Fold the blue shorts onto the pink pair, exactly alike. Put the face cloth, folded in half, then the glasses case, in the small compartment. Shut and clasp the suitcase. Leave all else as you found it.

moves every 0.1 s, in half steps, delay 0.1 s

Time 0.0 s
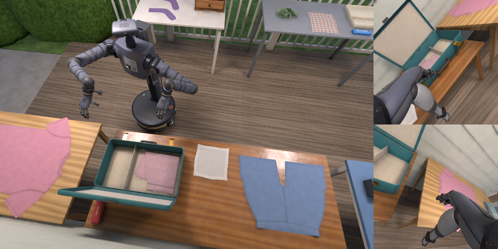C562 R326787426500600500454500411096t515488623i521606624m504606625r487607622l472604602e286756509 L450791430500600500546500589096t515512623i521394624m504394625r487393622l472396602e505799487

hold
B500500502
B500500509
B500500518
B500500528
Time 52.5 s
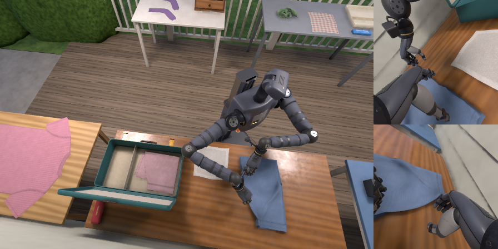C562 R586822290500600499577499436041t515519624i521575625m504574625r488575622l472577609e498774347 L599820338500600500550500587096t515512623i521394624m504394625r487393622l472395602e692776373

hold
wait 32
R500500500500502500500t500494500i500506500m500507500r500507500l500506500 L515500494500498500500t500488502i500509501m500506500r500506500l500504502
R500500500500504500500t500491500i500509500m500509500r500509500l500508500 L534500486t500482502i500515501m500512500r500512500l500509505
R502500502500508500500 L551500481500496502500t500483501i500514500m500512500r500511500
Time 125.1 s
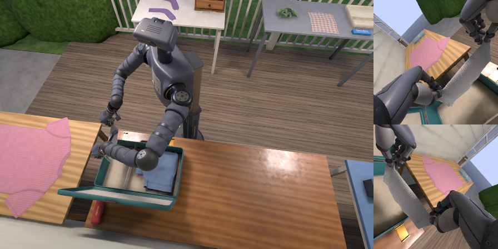C562 R366780395497600499407496463000t515534624i521548625m502546625r487547622l472549609e377754481 L367780346497600501596503472000t516463625i522448626m508450626r487453622l472451609e454694308

R524504469505500507500 L516502470498502502500
R527502463505500507500 L517502466e526504489
R529502462505500507500 L519504464e530512488
R530502460505500507500 L519504464498502500500e532508488
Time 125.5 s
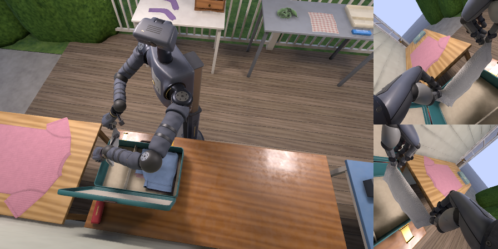C562 R370780388493600502407494463000t515534624i521548625m502546625r487547622l472549609e379755473 L370780340496600500596504472000t516463625i522448626m508450626r487453622l472451609e458694306

R530504460505500507500 L519502464
R530504460507498507500 L519502464
R529504462507498509500 L519502466
R529504462505500509500 L519502464498502502500
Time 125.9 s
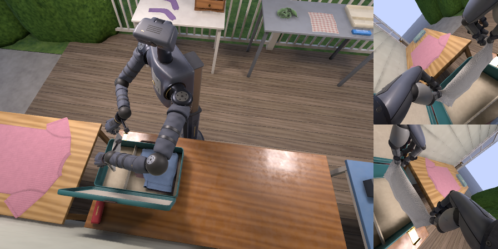C562 R377781379487599507408491462000t515534624i521548625m502546625r487547622l472549609e382755461 L374781332496600499596503471000t516463625i522448626m508450626r487453622l472451609e465695304

R527502461505500507500e517492450 L519504464
R527502463505500507500e515488452 L518504468
R525502467503500506500e508484457 L516502472
R520502474503500505500e503482466 L511502477498502500500
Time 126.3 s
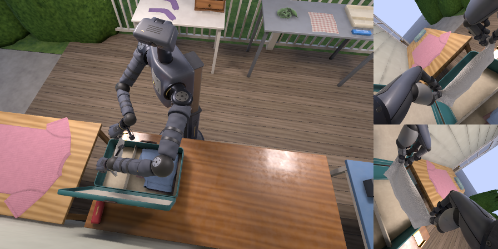C562 R383782371481598511409487461000t515534624i521548625m502546625r487547622l472549609e386754450 L378782325495600498595504470000t516463625i522448626m508450626r487453622l472451609e470696302

R513502482e502482474 L508500483
R507502491 L503500492
R502500498500500500500
L500500502
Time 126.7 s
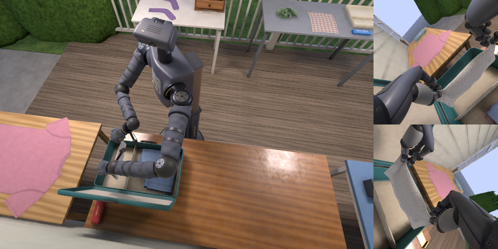C562 R386782367479597512409486461000t515534624i521548625m502546625r487547622l472549609e387751445 L380782321495600497595504469000t516463625i522448626m508450626r487453622l472451609e473697302

hold
hold
hold
hold
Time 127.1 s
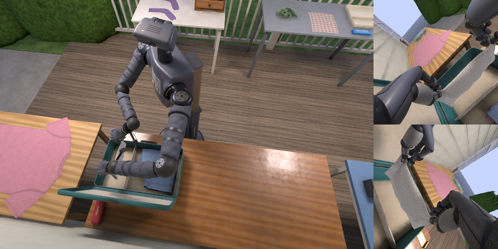C562 R386782367479597513409486461000t515534624i521548625m502546625r487547622l472549609e387751445 L380782321495600497595504469000t516463625i522448626m508450626r487453622l472451609e473697302

R500506500e498506500 L500506500e500504500
R500518500e498518500 L500518500e500516500
R500530500e500532500 L500530500e500532500
R500542500e502540500 L500542500e500540500
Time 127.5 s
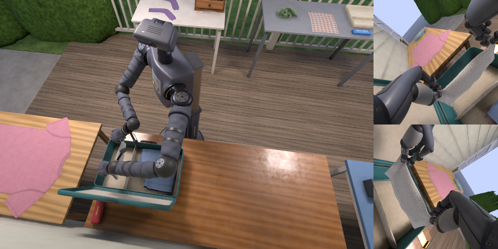C562 R386784367479597512409486461000t515534624i521548625m502546625r487547622l472549609e387752444 L380784321495600497595504469000t516463625i522449626m508450626r487453622l472451609e473698302

R500552500e502546502 L500552500e498546500
R500552502e502546502 L500552502e498548500
R500544502e500544502 L500544502e500544500
R500538500e500540500 L500538500e500540500
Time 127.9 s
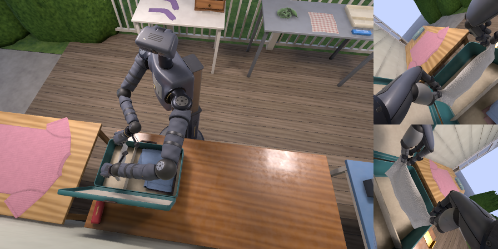C562 R386795367479597513409486461000t515534624i521548625m502546625r487547622l472549609e387762445 L380795321495600497595504469000t516463625i522448626m508450626r487453622l472451609e472708302

R500538500e500540500 L500538500e500538500
R500538500e500540500 L502540500e500540500
R500538500e498540500 L500538500e502540500
R500542500e500542500 L500540500e500542500
